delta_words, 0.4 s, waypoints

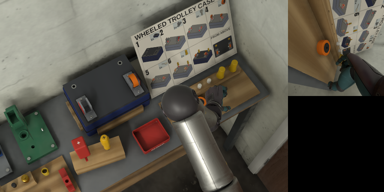R 293 1519 686, 67 70 24, -34 0 94, 41, tips 15 8 124, 15 86 126, 7 44 74, -10 40 66, -21 39 59. Base. Camera 2330, -1 91 42, 100 1 0

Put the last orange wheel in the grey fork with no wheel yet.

R left 29 up 13 near 1 ccw 22t500500500i500500500m500500500r500500500l500500500
